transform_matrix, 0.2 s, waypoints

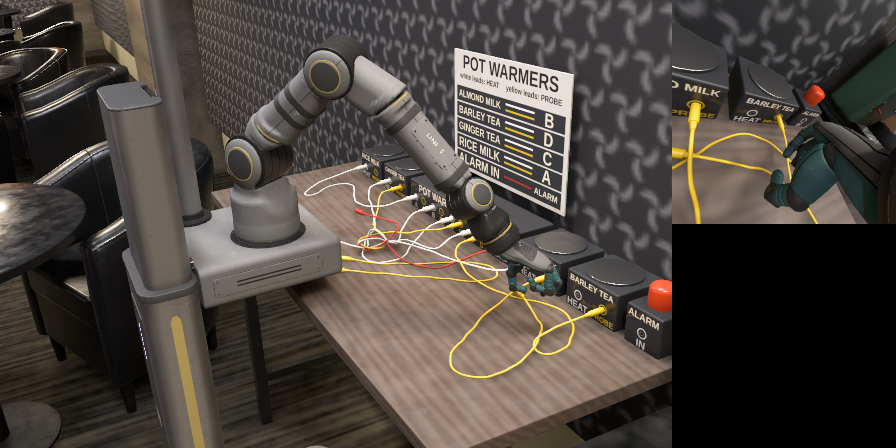R 421 -365 883, 7 7 -100, 67 -74 0, 11, tips 14 23 90, 14 57 92, 6 37 62. Base. Camera -292 -1229 1513, 34 85 -40, 91 -40 -7
matrix: 0.741 0.667 0.072 0.421 0.664 -0.745 0.067 -0.365 0.099 -0.002 -0.995 0.883; gripper: 0.011; thumb: 0.014 0.023 0.090; index: 0.014 0.057 0.092; middle: 0.006 0.037 0.062
base: 0.000 0.000 0.000

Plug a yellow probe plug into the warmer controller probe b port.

matrix: 0.669 0.740 0.067 0.417 0.736 -0.672 0.081 -0.360 0.105 -0.005 -0.994 0.867; index: 0.014 0.057 0.091; middle: 0.005 0.037 0.062
